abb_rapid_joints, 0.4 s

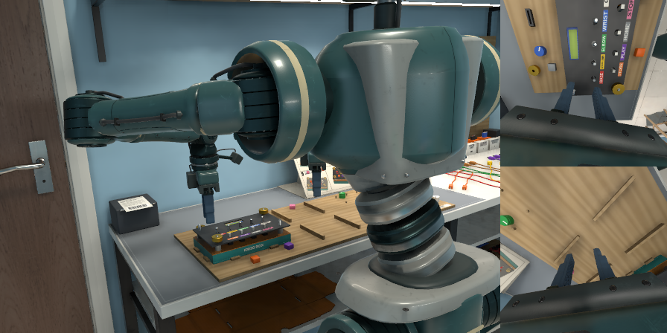R joints 67 41 -78 104 -108 90 4, 442 -167 85, 1 0 -100, -83 56 0, 38. L joints 86 47 -101 111 82 -78 -39, 413 186 96, -1 1 -100, -97 26 1, 35. Torso joints 416. Base. Camera -488 539 448, 86 -45 -24, -48 -88 -6
T_ROB_R: MoveAbsJ [66.7,41.4,-78.2,103.8,-107.9,89.9,4.4], vmax, fine, tool0;
T_ROB_R: g_MoveTo 37.8;
T_ROB_L: MoveAbsJ [85.6,47.0,-101.2,111.3,82.0,-78.3,-39.4], vmax, fine, tool0;
T_ROB_L: g_MoveTo 35.2;
Set_torso [416.3];
Set_base [0.0,0.0,0.0];

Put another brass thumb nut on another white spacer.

T_ROB_R: MoveAbsJ [66.4,56.8,-79.1,103.1,-104.8,83.9,-39.6], vmax, fine, tool0;
T_ROB_L: MoveAbsJ [84.8,41.7,-99.1,100.8,83.5,-78.8,0.4], vmax, fine, tool0;
T_ROB_L: g_MoveTo 38.2;
Set_base [-0.1,0.0,0.0];
